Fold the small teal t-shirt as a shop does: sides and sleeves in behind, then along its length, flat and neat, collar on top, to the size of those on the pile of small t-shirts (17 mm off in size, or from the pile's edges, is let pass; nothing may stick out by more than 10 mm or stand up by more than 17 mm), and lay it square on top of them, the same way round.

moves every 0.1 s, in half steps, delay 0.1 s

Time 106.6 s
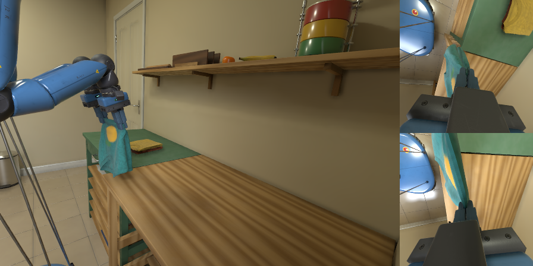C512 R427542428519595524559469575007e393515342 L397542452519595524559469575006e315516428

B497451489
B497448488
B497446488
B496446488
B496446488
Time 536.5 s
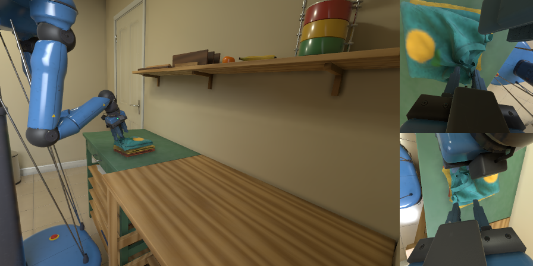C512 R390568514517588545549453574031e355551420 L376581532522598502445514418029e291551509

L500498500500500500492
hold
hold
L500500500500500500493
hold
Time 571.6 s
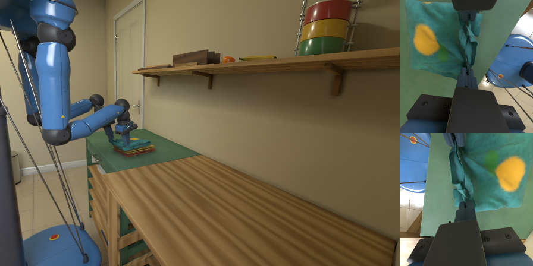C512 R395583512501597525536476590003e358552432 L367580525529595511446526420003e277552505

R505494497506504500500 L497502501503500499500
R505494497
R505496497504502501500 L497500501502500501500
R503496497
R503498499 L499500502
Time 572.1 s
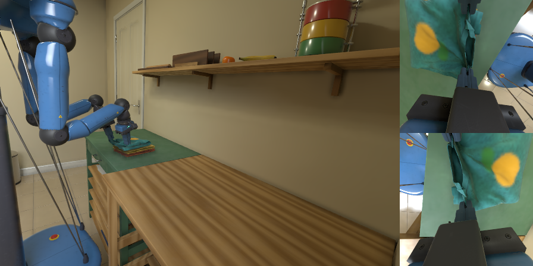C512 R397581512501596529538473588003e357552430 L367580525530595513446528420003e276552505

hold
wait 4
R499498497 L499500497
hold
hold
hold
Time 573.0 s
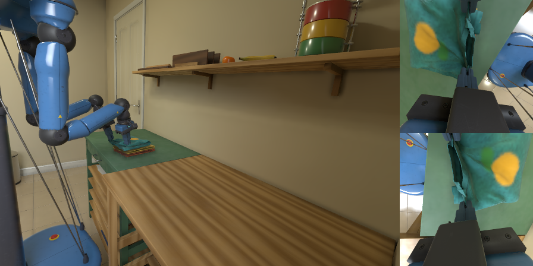C512 R397581512501596529538473588003e357552430 L367580525529595513446528420003e276552505

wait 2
R501500498501502498500 L498498499
R499498496503502499500 L497498497
R497498495503502499500 L496498494503500499500
R497496495503502499500 L496498494
R497496495503502499500 L496498494503500499500
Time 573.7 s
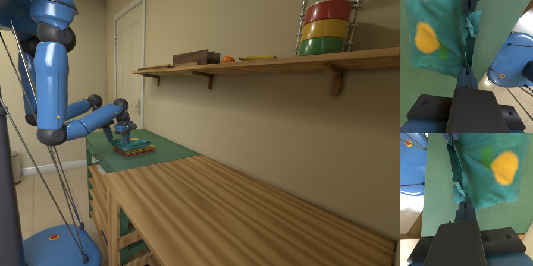C512 R396581511502595530540471587003e356552428 L366580524530594514446529421003e274552504

R500498494 L496498494
R500498494503502499500 L496500494503500499500
R497498495 L495500496
R497498495501502498500 L495498496
R499498496501502498500 L497498497501498498500
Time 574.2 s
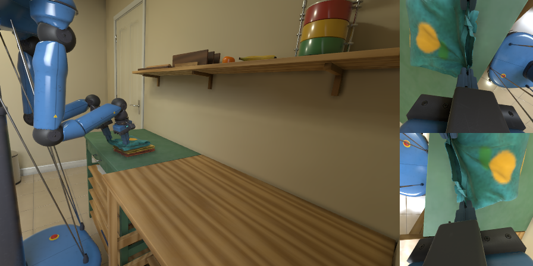C512 R396580509504595532541469586003e355552426 L365580523531594515447530421003e272552504

hold
hold
hold
hold
hold
hold
R500498500
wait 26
R499502497 L500502500
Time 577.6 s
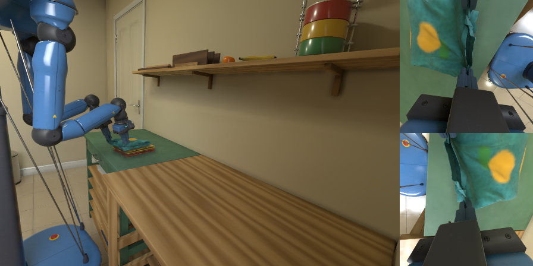C512 R396580509504595532541469586003e354551426 L365580523531594516448531421003e272552504

R499504497500502500500 L500504500
R499506497 L498504499
R499508496500502500500 L500504500
R499510496 L500506500
R499510496500502500500 L500508500
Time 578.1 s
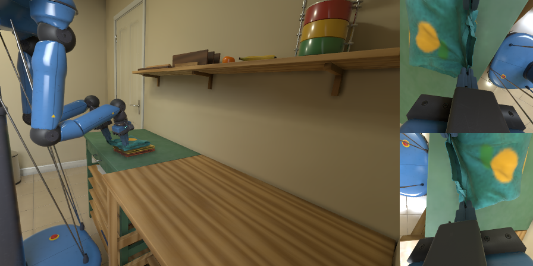C512 R395582508504595532542469585003e353551424 L365581523532594516448531421003e271552504

R499510496 L500508500
R499508496500502500500 L499506502
R499508496 L499506502
R499508496500502500500 L500506500
R499508496 L500504500
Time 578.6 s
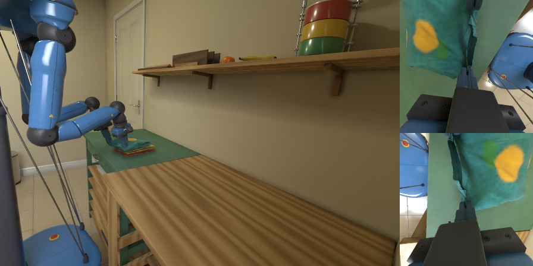C512 R395585507505595532543469585003e352551423 L365583523532594516448531421003e271552504

R499506497500502500500 L500504500
hold
hold
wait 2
R500502500501502498500 L497500501
R497504503 L497500503
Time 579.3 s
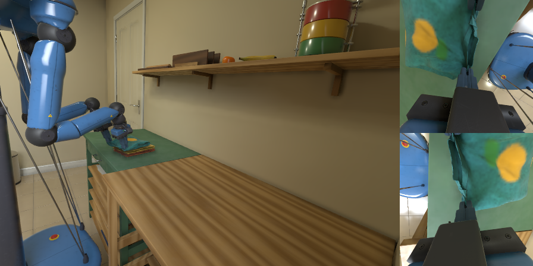C512 R395586507505595532544469584003e352551422 L365584523531594516448531421003e271552504

R494504504500504500500 L497500503
R495504503 L495502503
R497504503500504500500 L495502503
R497504503500504500510
R496502501500502500504 L497500501
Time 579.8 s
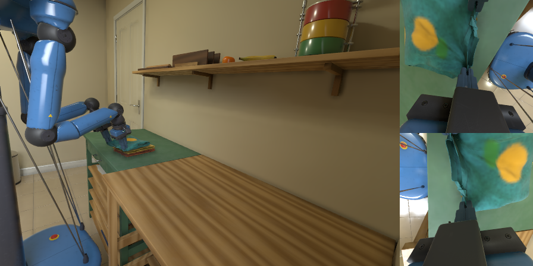C512 R394587508506595532547469583003e353551421 L364584524532594516448531421003e270552504

R496500499500500500506
R497500497
R497502495502500501509
hold
R499500497500500500505
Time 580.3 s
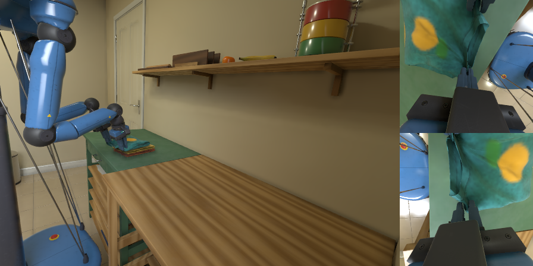C512 R393587507506594532547469583014e352550420 L364584524531594516448531421003e269552504

R497500495
R497500495500500500505
R499500497
R499500497
hold
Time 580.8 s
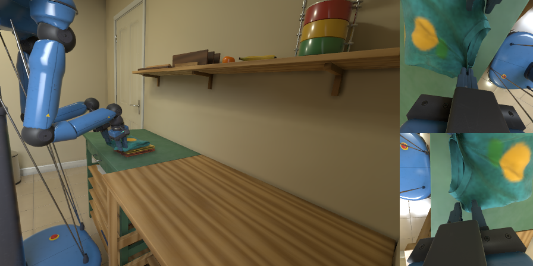C512 R393588506506595532547469583024e351550419 L364584524531594516448531421003e269552504

hold
R498492499
R499484497
R499482497
R498480499
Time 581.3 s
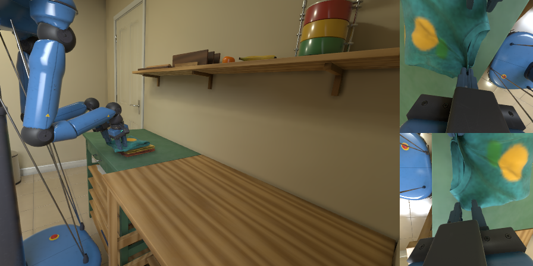C512 R392585506506594532547469583024e351550419 L364584524531594516448531421003e269552504

R498480499
R499478502
R501476504
R503476509
R506474519501502503500
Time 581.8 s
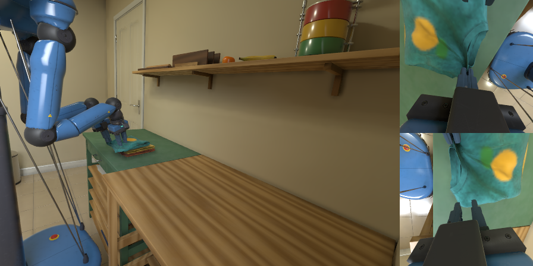C512 R392579507506594532547469583024e353551422 L364584524531594516448531421003e269552504

R508470526
R509470530501502503500
R510474533
R513476532501502503500
R513480532
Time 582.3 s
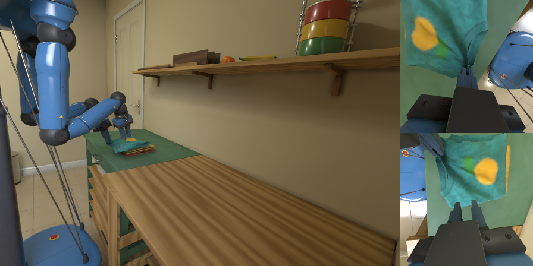C512 R395571515505594533549469581024e359552433 L364584524531594516448531421003e269552504

R512484529500502500500
R510486528500502500500
R512486527499502502500
R512490527497502501500
R513490530497502501500
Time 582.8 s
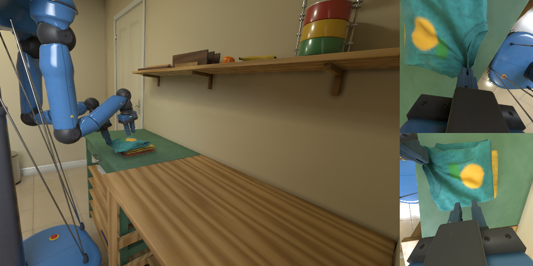C512 R398568523504595532551470581024e364552442 L364584524531594516448531421003e269552504

R513492530497502501500
R513494530497502501500
R512496527497502501500
R508498515
R503498505
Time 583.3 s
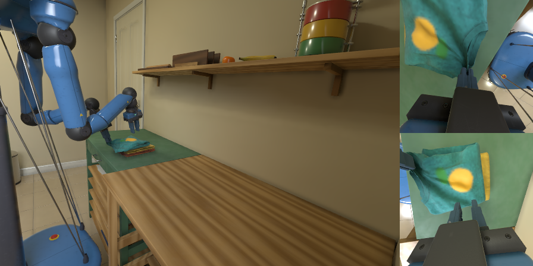C512 R402566530504595530553473580024e368551451 L364584524531594516448531421003e269552504

hold
hold
hold
hold
hold
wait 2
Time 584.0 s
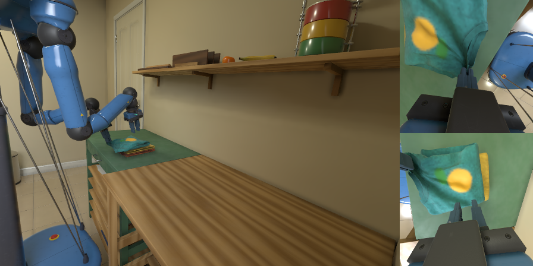C512 R402566530504595530553473580024e368551451 L364584524531594516448531421003e269552504

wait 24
R497510510498502499507
R496522518494502500511
R495524522491500501500
R495524522494500500516
R496524518494502500500
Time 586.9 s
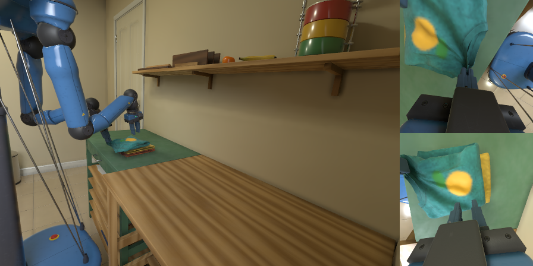C512 R401571534504597526554477581038e369550454 L364584524531594516448531421003e269552504

R497522516494502500505
R495520515494500500500
R496520513493500502505
R496518511493500502500
R497518510494500500500
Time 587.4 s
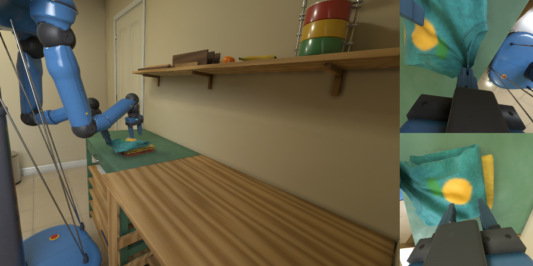C512 R400577538503598519554482582050e370549459 L364584524531594516448531421003e269552504

R498518506494502500500
R496518505493502502505
R496516505493500502500
R496516505493500502500
R497516503493500502500
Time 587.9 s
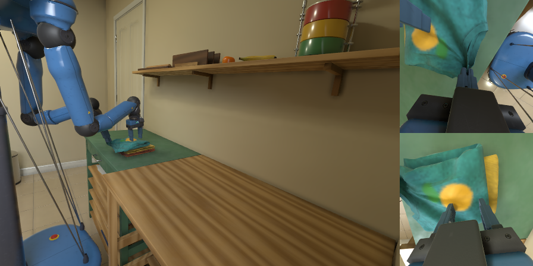C512 R399582540502599513555488583055e371548462 L364584524531594516448531421003e269552504

R497514501494500500505
R497512501496500501500
R499512502497500501500
R500510500497500501500
R500508500
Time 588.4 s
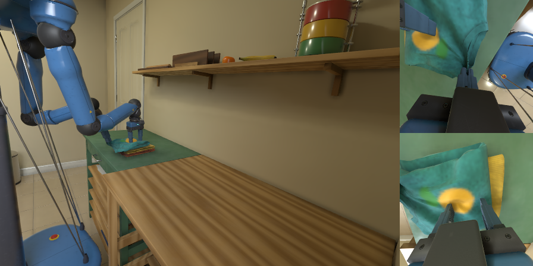C512 R398586540501600508555493583060e371548464 L364584524531594516448531421003e269552504

R500508500
R500508500497500501500
R500506500
R500506500
hold
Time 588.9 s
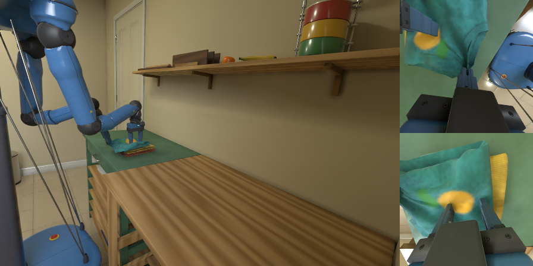C512 R398588541500600506555495583060e371548464 L364584524531594516448531421003e269552504

hold
hold
R500502500
R500504500497500501500
hold
R500504500498500499500
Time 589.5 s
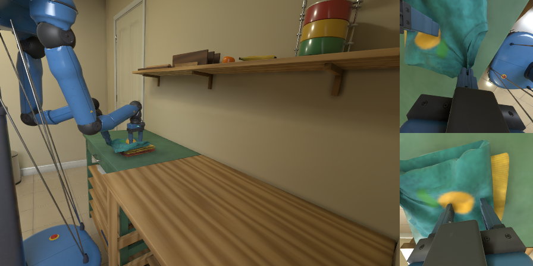C512 R399588540500600505555496583060e372547465 L364584524531594516448531421003e269552504

R500506500496500499500
R500506500496500501500
R502504501 L501500503
R503504503 L503500503
R505504504 L505500504
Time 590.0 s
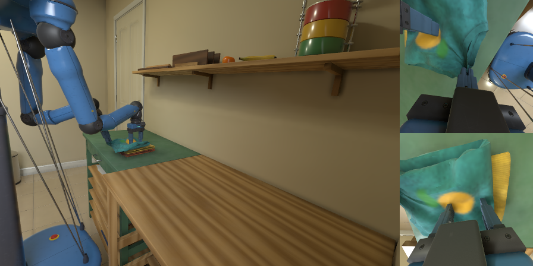C512 R399589541500600502555499583061e372547466 L364584524532594516448531421003e270552504

R505504504500502500497 L505500504
R505504504500502500509 L504500506
R507504504
R508504507503500499500 L505500504
R508502507 L505500504
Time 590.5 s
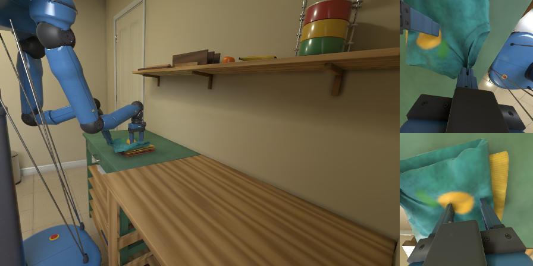C512 R400589542499600502556499583060e373546467 L365584525531594516448531421003e271552504

R507502504 L504500506
R507504504501502498500 L504500506
hold
hold
hold
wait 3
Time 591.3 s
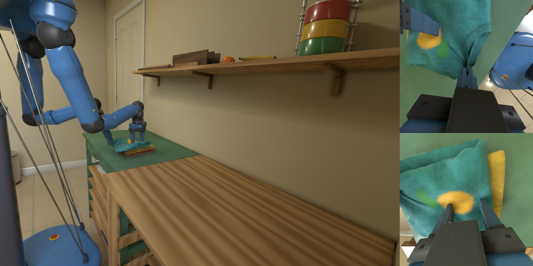C512 R401589542500600502557499582060e373546468 L365584526531594516448531421003e272552504

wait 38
L500502500501500503500
L500506500
L497508501501500503500
L497510501
L497510501501498503500
L498508499503498503510
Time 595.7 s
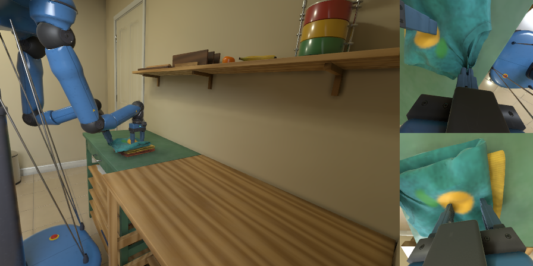C512 R401589542500600502557499582060e373546468 L365586526530594517447531421003e272552504

L499504497501500503504
L499502497500500500507
L499502497
L499502497
L499500497
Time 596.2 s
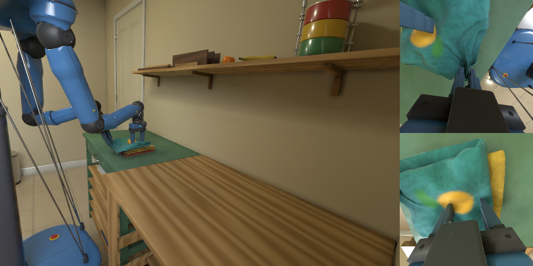C512 R401589542500600502557499582060e373546468 L364587525529594518447531421010e271552504

L497500497500500500509
L497502497
L499502497500500500505
L499502497
L499500497
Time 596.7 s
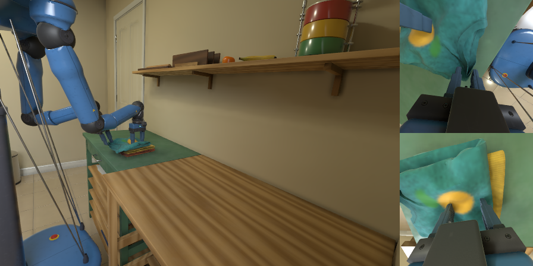C512 R401589542500600502557499582060e373546468 L363587524529594518447531421024e270552504

L499500497
hold
L500494500
L500486500
L501480498
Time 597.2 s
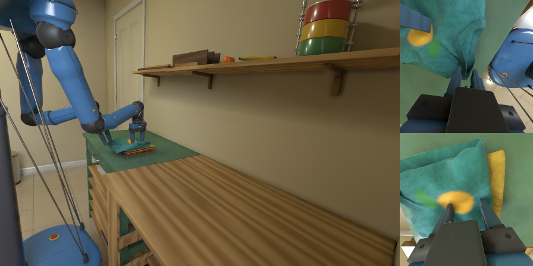C512 R401589542500600502557499582060e373546468 L363586524529594518447531421024e270552504

L501478498500500500503
L500478500
L501478503
L504476506
L508472509502500501500
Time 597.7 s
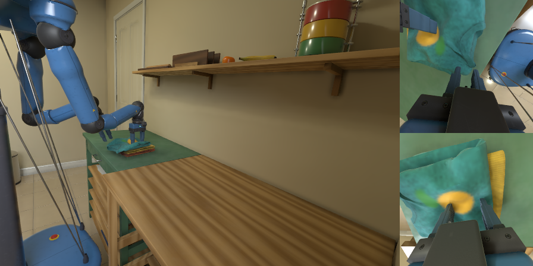C512 R401589542500600502557499582060e373546468 L363580524529594518448531421027e272552504

L510470514503500499500
L513470519503500499500
L516472522503500499500
L514476521503500499500
L513480519
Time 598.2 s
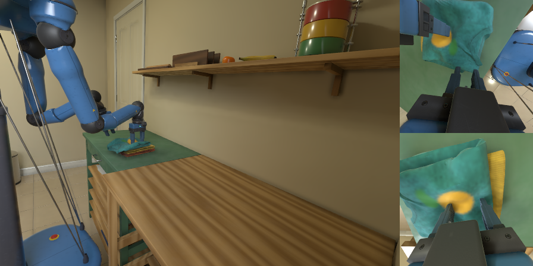C512 R401589542500600502557499582060e373546468 L366572528530593520448534422027e278552505

L511482516500500500503
L513484517
L513486517
L511488516
L511490516
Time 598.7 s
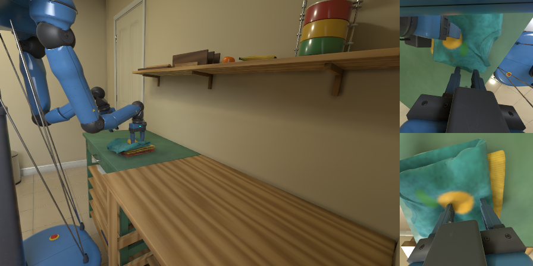C512 R401589542500600502557499582060e373546468 L369567533530593520448534422029e284552506

L511494518
L511494516
L507496511
L503500503
hold
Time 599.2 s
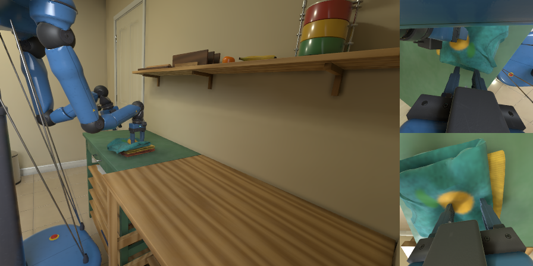C512 R401589542500600502557499582060e373546468 L371566536530593520448534422030e287552507

hold
hold
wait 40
R502494501504498499497 L507502511499500502497
R502484501507498498500 L514506521497500503493
R502482501507498498500 L517506526495500503500
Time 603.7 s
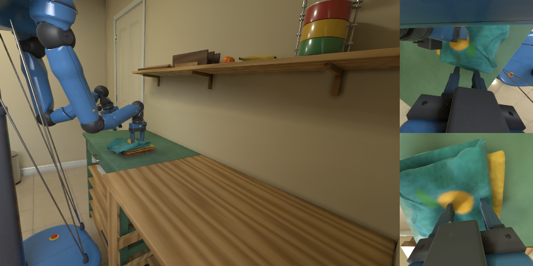C512 R401587542500600504556497583060e373547467 L372566538529593520448533421030e289552508

R502482501504498499496 L517506525495500503494
R502484501504500499500 L517508525495500503500
R502486501503500499491 L517510525494500504496
R504490501503498499500 L518510527494500504500
R508492502503500499491 L520510530494500504497
